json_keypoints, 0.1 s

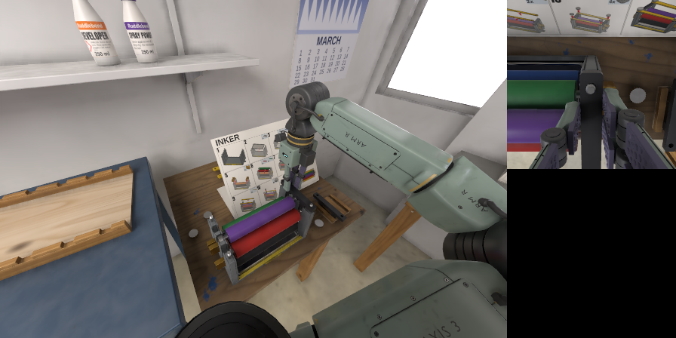R 565 -232 992, 0 0 -100, 27 -96 0, 19. Base. Head -15 39. Camera 238 -23 1355, 74 -21 -64, -27 -96 0
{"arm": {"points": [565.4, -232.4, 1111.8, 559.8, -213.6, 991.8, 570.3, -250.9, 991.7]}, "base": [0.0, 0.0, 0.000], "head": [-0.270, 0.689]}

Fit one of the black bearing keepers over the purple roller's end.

{"arm": {"points": [564.5, -232.2, 1106.8, 561.4, -222.3, 986.8, 566.8, -241.6, 986.7]}}
